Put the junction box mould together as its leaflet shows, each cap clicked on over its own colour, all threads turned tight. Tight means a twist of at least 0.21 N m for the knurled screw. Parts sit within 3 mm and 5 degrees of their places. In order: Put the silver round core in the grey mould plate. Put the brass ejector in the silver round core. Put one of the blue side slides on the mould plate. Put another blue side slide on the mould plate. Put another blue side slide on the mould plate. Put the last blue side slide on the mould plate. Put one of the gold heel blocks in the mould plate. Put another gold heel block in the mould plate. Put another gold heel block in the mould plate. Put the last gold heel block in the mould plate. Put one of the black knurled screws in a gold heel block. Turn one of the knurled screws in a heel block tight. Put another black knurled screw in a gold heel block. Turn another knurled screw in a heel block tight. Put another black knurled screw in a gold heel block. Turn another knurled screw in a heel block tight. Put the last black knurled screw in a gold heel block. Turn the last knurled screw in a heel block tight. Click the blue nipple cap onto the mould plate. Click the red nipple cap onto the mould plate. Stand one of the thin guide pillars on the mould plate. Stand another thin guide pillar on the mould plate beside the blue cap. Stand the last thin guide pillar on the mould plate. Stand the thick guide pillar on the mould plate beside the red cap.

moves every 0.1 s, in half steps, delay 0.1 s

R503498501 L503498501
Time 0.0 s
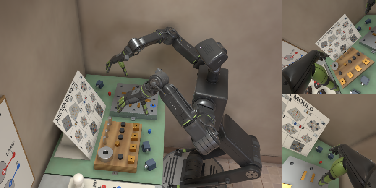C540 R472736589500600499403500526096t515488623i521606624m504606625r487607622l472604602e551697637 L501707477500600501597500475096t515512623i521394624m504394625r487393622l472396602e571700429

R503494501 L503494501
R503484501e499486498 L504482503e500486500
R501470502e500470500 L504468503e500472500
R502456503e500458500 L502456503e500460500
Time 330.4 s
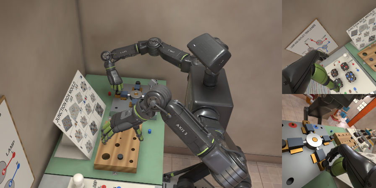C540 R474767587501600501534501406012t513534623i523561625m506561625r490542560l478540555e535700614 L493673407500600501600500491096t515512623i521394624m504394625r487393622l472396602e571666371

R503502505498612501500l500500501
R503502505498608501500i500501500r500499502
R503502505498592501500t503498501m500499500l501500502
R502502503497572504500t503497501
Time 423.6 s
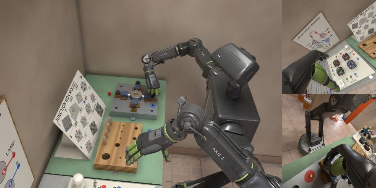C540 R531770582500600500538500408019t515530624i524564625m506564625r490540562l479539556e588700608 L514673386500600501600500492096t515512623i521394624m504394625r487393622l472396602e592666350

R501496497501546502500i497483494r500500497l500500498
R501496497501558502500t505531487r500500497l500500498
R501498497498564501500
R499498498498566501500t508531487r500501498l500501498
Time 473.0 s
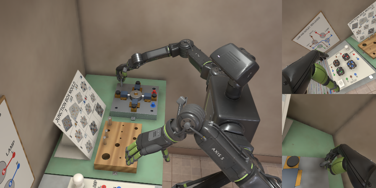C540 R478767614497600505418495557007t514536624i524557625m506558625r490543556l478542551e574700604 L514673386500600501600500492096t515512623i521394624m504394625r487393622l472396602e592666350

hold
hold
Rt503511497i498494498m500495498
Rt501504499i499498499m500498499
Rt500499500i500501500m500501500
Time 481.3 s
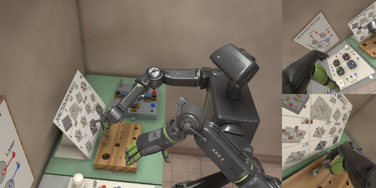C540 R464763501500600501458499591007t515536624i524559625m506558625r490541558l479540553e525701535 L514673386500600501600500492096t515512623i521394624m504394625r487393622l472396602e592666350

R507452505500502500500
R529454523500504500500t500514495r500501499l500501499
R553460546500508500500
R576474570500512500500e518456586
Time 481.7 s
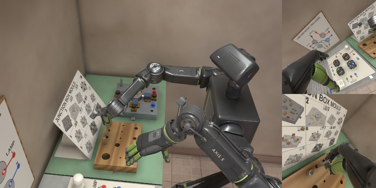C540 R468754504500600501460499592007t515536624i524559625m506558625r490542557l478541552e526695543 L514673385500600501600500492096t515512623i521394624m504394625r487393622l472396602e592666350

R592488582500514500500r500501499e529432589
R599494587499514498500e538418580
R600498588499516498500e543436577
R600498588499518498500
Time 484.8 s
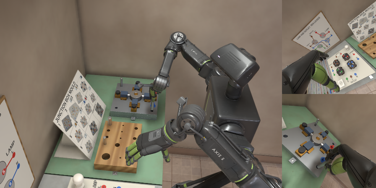C540 R526757555499600502490498600007t514536624i523558625m506558625r490543556l478541551e557684592 L514673386500600501600500492096t515512623i521394624m504394625r487393622l472396602e592666350

R503506496
hold
R503498501
hold
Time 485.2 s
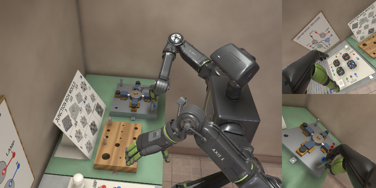C540 R526758554498600504490496599007t514536624i523558625m506558625r490543556l478541551e556684591 L514673386500600501600500492096t515512623i521394624m504394625r487393622l472396602e592666350

hold
hold
R504496503502500499500
hold
hold
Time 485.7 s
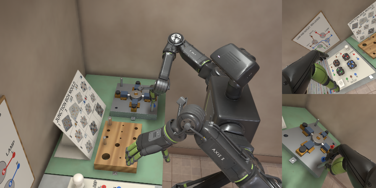C540 R527758554499600505490495599007t514536624i523558625m506558625r490543556l478541551e556684591 L514673386500600501600500492096t515512623i521394624m504394625r487393622l472396602e592666350

hold
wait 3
R501500502
R499502503
R501504502
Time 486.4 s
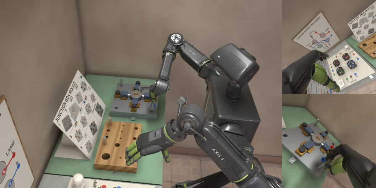C540 R527758554499600505490495599007t514536624i523558625m506558625r490543556l478541551e556684591 L514673386500600501600500492096t515512623i521394624m504394625r487393622l472396602e592666350

R501504502
R503504501e496496493
R503504501
hold
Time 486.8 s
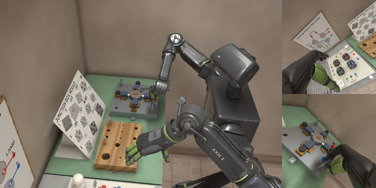C540 R526760554499600505490495599007t514536624i523558625m506558625r490543556l478541551e555684591 L514673386500600501600500492096t515512623i521394624m504394625r487393622l472396602e592666350

hold
Rt499513496
hold
R501500502
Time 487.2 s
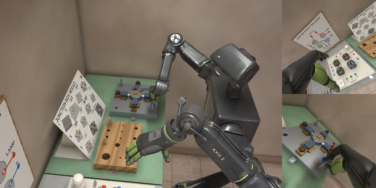C540 R527760554499600505490495599007t513536624i523558625m506558625r490543556l478541551e555684591 L514673386500600501600500492096t515512623i521394624m504394625r487393622l472396602e592666350

R501510502
R503522501
R503526501
R501524502t502513496i499494498
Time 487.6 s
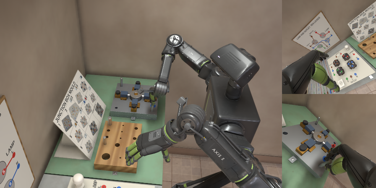C540 R527764554499600505490495599007t513535624i523558625m506558625r490543556l478541551e554686590 L514673386500600501600500492096t515512623i521394624m504394625r487393622l472396602e592666350

R501518502
R503512501
R503504501
R503502501
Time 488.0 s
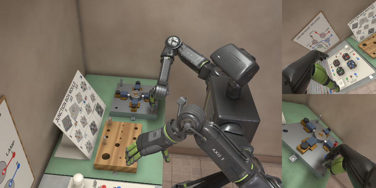C540 R526767554499600505490495599007t514535624i524558625m506558625r490543556l478541551e553688590 L514673386500600501600500492096t515512623i521394624m504394625r487393622l472396602e592666350

hold
R503502501500500500500
hold
Rt501510497i499495498m500495498
Rt500503499i500498499m500498499
Rt500499500i500501500m500501500
R502500503t500497500i500503500m500503500
Rt500495500i500505500m500505500
Rt501490500i500510500m500510500r500500503l500499501
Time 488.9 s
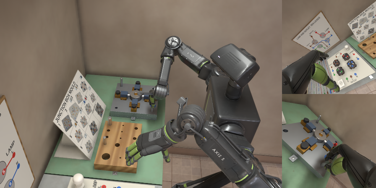C540 R526767555499600505490495599012t513533624i524560625m506561625r490543556l478541551e553688590 L514673386500600501600500492096t515512623i521394624m504394625r487393622l472396602e592666350

R503496501t501492500i500508500m500507500r500499504l501498506
R503480501t501496500i500504500r500498507
R503464501r500499504l500499503
R503456501r499501503l500500502
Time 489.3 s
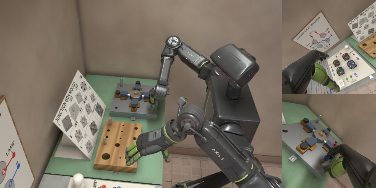C540 R526764555499600505490495599028t514525624i524568625m506568625r490541562l479539557e554686590 L514673386500600501600500492096t515512623i521394624m504394625r487393622l472396602e592666350

R503460501r500500502
R503474501r500500502l501500502
hold
Rr500499501l500500501
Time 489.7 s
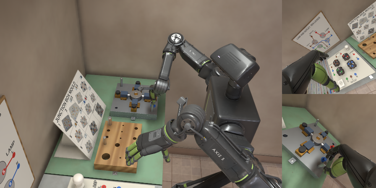C540 R527758554499600505490495599028t514525624i524568625m506568625r490541564l478539558e556684591 L514673386500600501600500492096t515512623i521394624m504394625r487393622l472396602e592666350

Rr500499501l500500501
R499496498t501499500i500501500m500501500r500499501
R488484486500496500500
R472472470500490500500
R449478446500482500500
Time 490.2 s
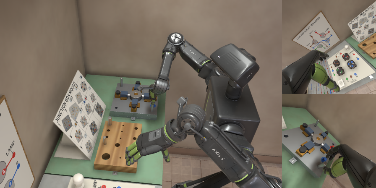C540 R525756552499600505488495599030t515524624i524569625m506569625r490540566l479539560e553682589 L514673386500600501600500492096t515512623i521394624m504394625r487393622l472396602e592666350

R427488424499478498500e438482431
R416496412497474499500
R414496408498472501500
R415498410498472501500
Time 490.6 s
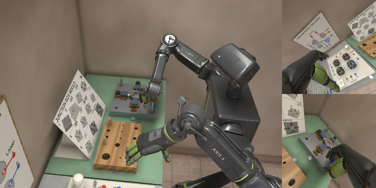C540 R508754536499600504471496596030t515524624i524569625m506569625r490540566l479539560e540680573 L514673385500600501600500492096t515512623i521394624m504394625r487393622l472396602e592666350

R415498410497472499500
R416502412496472500500
R415504410497472502500
R413508411498472501500
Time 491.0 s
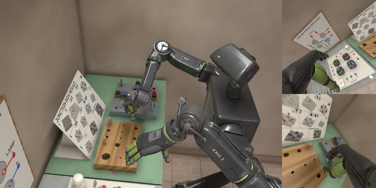C540 R492754518499600502455498589030t515524624i524569625m506569625r490540566l479539560e533681560 L514673386500600501600500492096t515512623i521394624m504394625r487393622l472396602e592666350

R413508411498472501500
R421508416498474501500
R428508426498476501500
R444508445497482502500
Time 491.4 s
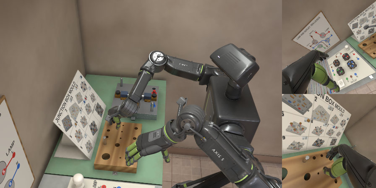C540 R472756497500600502436499577030t515524624i524569625m506569625r490540566l479539560e526687537 L514673385500600501600500492096t515512623i521394624m504394625r487393622l472396602e592666350

R462508464497488502500
R478508480498492501500
R489510488
R495510496499498503500e497518490
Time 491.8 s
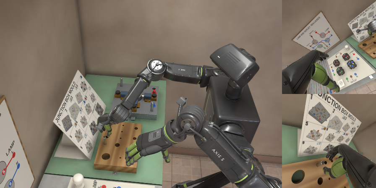C540 R464758489501600500430500571030t515524624i524569625m506569625r490540566l479539560e525690530 L514673386500600501600500492096t515512623i521394624m504394625r487393622l472396602e592666350

R500508500e497524502
Re497518504
R502500503500500500500
hold
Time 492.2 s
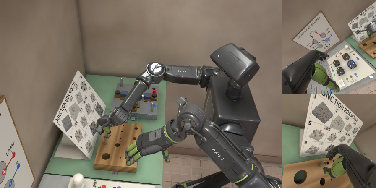C540 R463760488500600500430500571030t515524624i524569625m506569625r490540566l479539560e525694531 L514673386500600501600500492096t515512623i521394624m504394625r487393622l472396602e592666350

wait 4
R502498503
hold
hold
hold
R503508505
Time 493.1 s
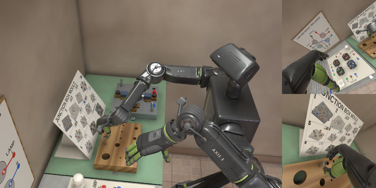C540 R463760489500600500430500571030t515524624i524569625m506569625r490540566l479539560e525694531 L514673386500600501600500492096t515512623i521394624m504394625r487393622l472396602e592666350

R501520506
R500528504
R501528502
R501526502
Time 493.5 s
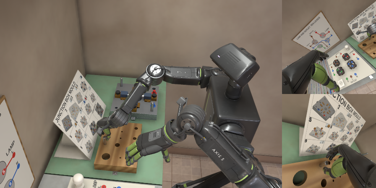C540 R463766489500600500430500571030t515524624i524569625m506569625r490540566l479539560e525697531 L514673386500600501600500492096t515512623i521394624m504394625r487393622l472396602e592666350

R503524501
R504514503
R504504503
hold
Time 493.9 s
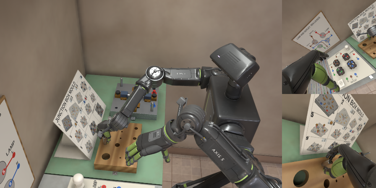C540 R463770489500600500430500571030t515524624i524569625m506569625r490540566l479539560e525699531 L514673386500600501600500492096t515512623i521394624m504394625r487393622l472396602e592666350

hold
Rt500505500i500496500m500495500
hold
Rt500505500i500496500m500495500
Rt500505500i500496500m500495500
Ri500496500m500495500
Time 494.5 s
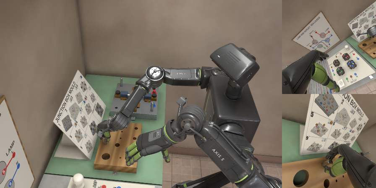C540 R463770489500600500430500571020t516529624i524565625m506564625r490540566l479539560e525699531 L514673386500600501600500492096t515512623i521394624m504394625r487393622l472396602e592666350

Rt499504500i500496500m500495500
Rt499504500i500496500m500495500
R501498502t500505500i500496500m500495500
Rt500500499i500496500m500500499
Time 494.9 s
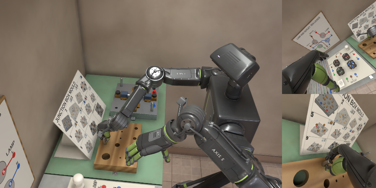C540 R463770489500600500430500571011t515533625i524560625m506559625r490540566l479539560e525699531 L514673386500600501600500492096t515512623i521394624m504394625r487393622l472396602e592666350

Rt500500499m500501499
Rt501508498i499499499m500496499
Rt501514496i499497498m500493498r500500497l501500497
Rt501513497
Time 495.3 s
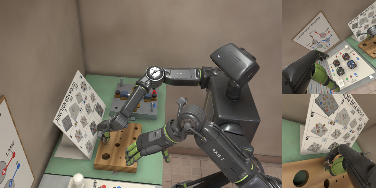C540 R463770489500600500430500571009t515534624i524558625m507558625r490540566l479539560e525699530 L514673386500600501600500492096t515512623i521394624m504394625r487393622l472396602e592666350

Ri499496499r500500497
R502494503r500500497l501500497
R502482503
R503466501r500500497l500500498
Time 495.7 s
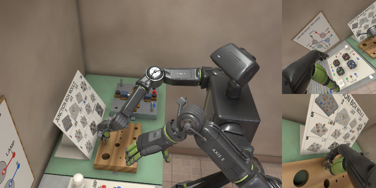C540 R463770489500600500430500571008t515535624i524559625m507557626r490540562l479539556e525699531 L514673386500600501600500492096t515512623i521394624m504394625r487393622l472396602e592666350

R503458501i499495498m499493497r500500497l500500498e502488508
R504454503t500512496i499494498l500500498e501486506
R502456503t501513496r500501498l500501498e502482503
R501454502t501515495i499494498m499492496e503476501
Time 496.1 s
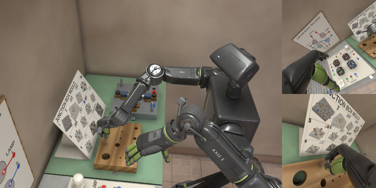C540 R463761489500600500430500571008t515535624i524558625m506557626r491540558l479539553e525694532 L514673386500600501600500492096t515512623i521394624m504394625r487393622l472396602e592666350

R503440501l500501499
R505428504r499501499l500501499
R505418518500496500500
R507422537500492500500
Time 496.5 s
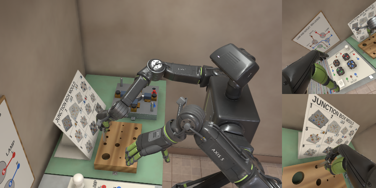C540 R463748490500600500429499571007t515536624i524558625m505557625r490541557l478541551e526686535 L514673385500600501600500492096t515512623i521394624m504394625r487393622l472396602e592666350

R511446576500484500500t500514495r500502499l500501499
R515474609499478498500
R517488624499474498500
R518490623500474500500
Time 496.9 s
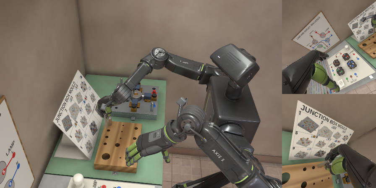C540 R465739507500600500421500561007t515536624i524558625m505557625r490543556l478542551e532681557 L514673386500600501600500491096t515512623i521394624m504394625r487393622l472396602e592666350

R519492620500474500500
R517494619500474500500
R517498621499474498500
R518502623499474498500
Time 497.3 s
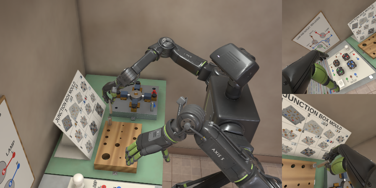C540 R469738533500600500410500544007t515536624i524558625m505557625r490543556l478542550e546682581 L514673386500600501600500492096t515512623i521394624m504394625r487393622l472396602e592666350

R517504621498474501500t499513496i498493498m500491496
R517512612498476501500
R512536578500484500500
R506558540500492500500
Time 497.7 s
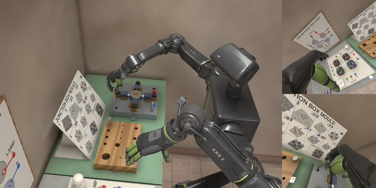C540 R472740558500600499404500527007t515535624i523558625m506557625r490543556l478542550e560688595 L514673386500600501600500492096t515512623i521394624m504394625r487393622l472396602e592666350

R502560512
R501548502e498514501
R502532499e497508499
R502518499e496502497
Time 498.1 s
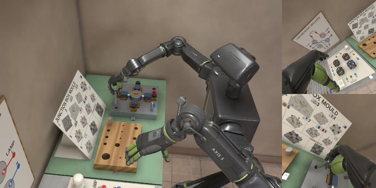C540 R472753561500600500403500525007t515535625i523558625m506557625r490543556l478542550e560692596 L514673386500600501600500492096t515512623i521394624m504394625r487393622l472396602e592666350

R504512500e496502497
R503506501
hold
hold
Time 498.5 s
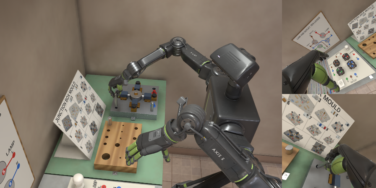C540 R473756560500600500403500525007t515535625i523558625m506557625r490543556l478542550e560692596 L514673386500600501600500492096t515512623i521394624m504394625r487393622l472396602e592666350

hold
hold
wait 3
R503502501502498503500
R504508500501498506500
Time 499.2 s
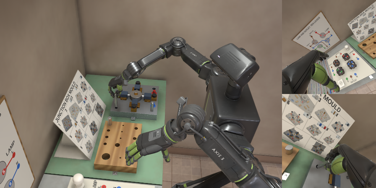C540 R473756560500600500403500525007t515535625i523558625m506557625r490543556l478542550e560692596 L514673386500600501600500492096t515512623i521394624m504394625r487393622l472396602e592666350

R506510499
R504504500499500503500
R503500501
hold
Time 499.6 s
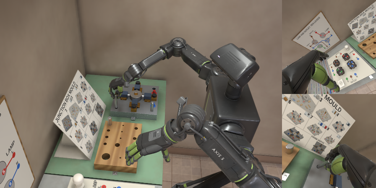C540 R473758560497600500403497524007t515535625i523558625m506557625r490543556l478542550e561694597 L514673386500600501600500492096t515512623i521394624m504394625r487393622l472396602e592666350

hold
Rt498514495i499495498m500491495
hold
hold
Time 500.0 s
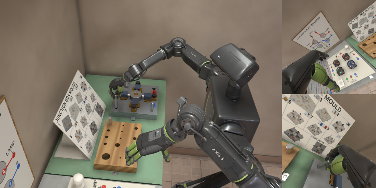C540 R473758560497600500403497524007t514535624i523558625m506557625r490543556l478542550e561694597 L514673386500600501600500492096t515512623i521394624m504394625r487393622l472396602e592666350

R503500501
R503502501501502502500
R502502499
R502502499
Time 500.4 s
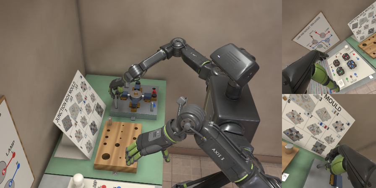C540 R473758560496600500403496525007t514535624i523557625m506557625r490543556l478542550e560694597 L514673386500600501600500492096t515512623i521394624m504394625r487393622l472396602e592666350

R503504501
R503504501t500513496
hold
hold
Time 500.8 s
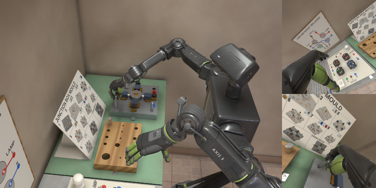C540 R473760560496600501403496525007t514535624i523557625m506557625r490543556l478542550e560695597 L514673386500600501600500492096t515512623i521394624m504394625r487393622l472396602e592666350

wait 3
R502496499
hold
R502496499498500501500
hold
hold
R503510501
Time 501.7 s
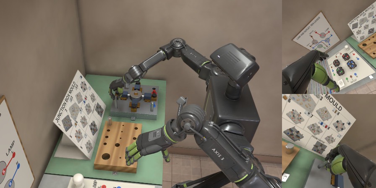C540 R473760560496600500403496525007t514535624i523557625m506557625r490543556l478542550e560695597 L514673386500600501600500492096t515512623i521394624m504394625r487393622l472396602e592666350

R501522502
R500528500
R502524499
R503518501
